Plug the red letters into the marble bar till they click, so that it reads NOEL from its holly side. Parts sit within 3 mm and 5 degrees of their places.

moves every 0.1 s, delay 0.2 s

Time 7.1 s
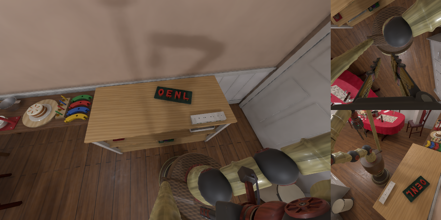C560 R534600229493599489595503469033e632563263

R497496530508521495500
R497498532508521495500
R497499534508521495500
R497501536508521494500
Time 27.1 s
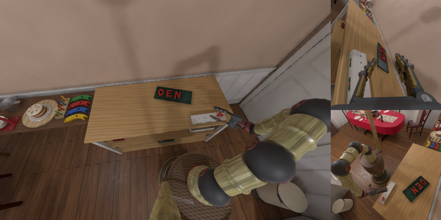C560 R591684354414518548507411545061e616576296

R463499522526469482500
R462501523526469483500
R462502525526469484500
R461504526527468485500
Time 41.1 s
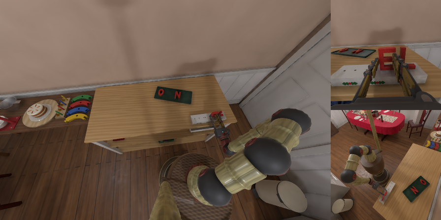C560 R606710356487508599599499513043e628602298

R498505501497500500500
R498502501498500500500
R498499502499500500500
R498496502500500500500
hold
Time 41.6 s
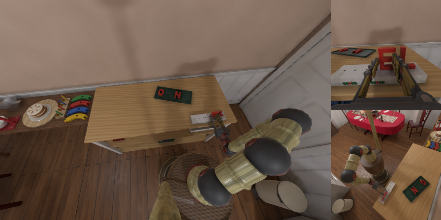C560 R605709356487508599599499514043e627602297

R499496502
Re501501506
hold
hold
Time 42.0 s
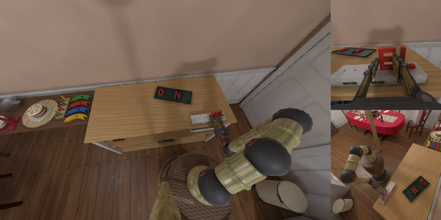C560 R605709355487509599599499514043e627601296

hold
R499498502
R499499502501500500510
R499499502501500500507
hold
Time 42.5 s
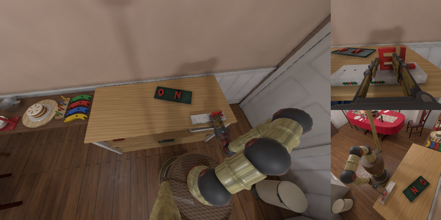C560 R605710355487508599599499514043e627602297

hold
hold
hold
hold
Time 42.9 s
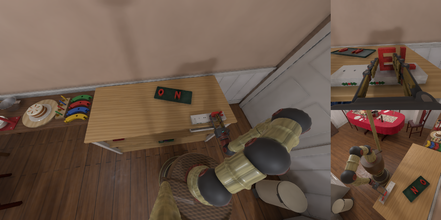C560 R605710356487508599599499514050e627602297

hold
hold
hold
R499499492
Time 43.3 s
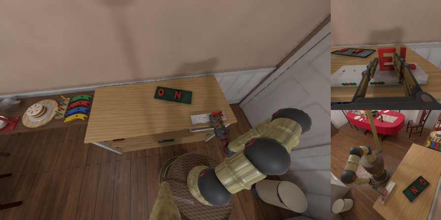C560 R605710356487508599599499514050e627602297

R500498484
R501492477501498498500
R501484476503494495517
R496474477505487488500
R491467479508481482500
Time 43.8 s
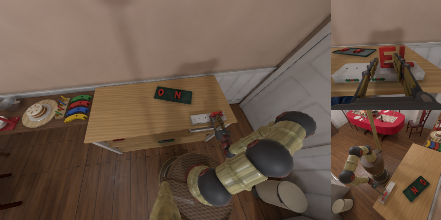C560 R605708349485507599599497515050e632600288

R484464485512476477500
R479466491515472474500
R474471498517470473500
R472475504518470473500
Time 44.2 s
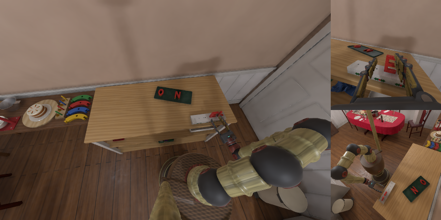C560 R601696342461503592588470538065e632589281

R469479509520470474500
R467482512522470475500
R465486515524471476500
R464488518525471477500
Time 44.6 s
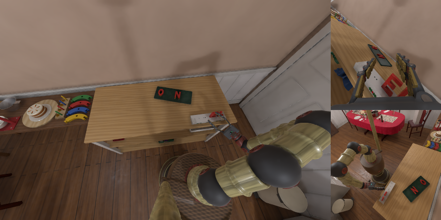C560 R590687344428503570549431554067e624582288

R464490520526471479500
R463492522526471480500
R462495524527471481500
R461496526528471482500
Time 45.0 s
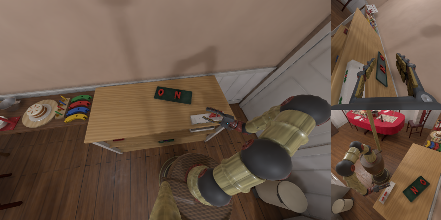C560 R576683351408510538504407535067e611578301

R460498528528471484500
R459500529528470486500
R459501530529470487500
R458502531529469488500
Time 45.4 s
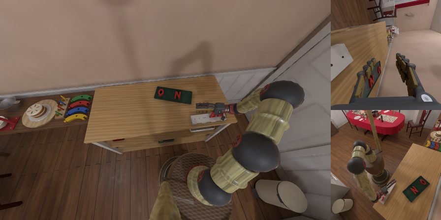C560 R562683361403523509477403498067e599577311

R458503532529469489500
R457505533529468490500
R458506534529467491500
R458507535529467492500
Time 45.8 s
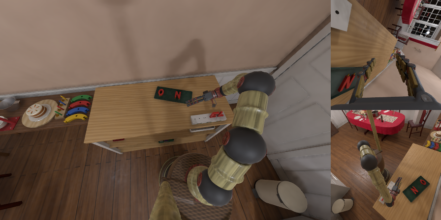C560 R546684373411542480473418449067e582577322

R458508535528466493500
R458510535527466494500
R459511536527465494500
R460512537527464495500
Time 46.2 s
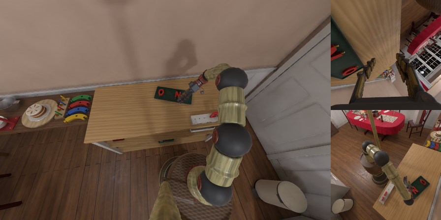C560 R527688389435565461504452412067e559582332

R460514538526463495500
R461516538525463495500
R462518539524463494500
R464519540524462494500
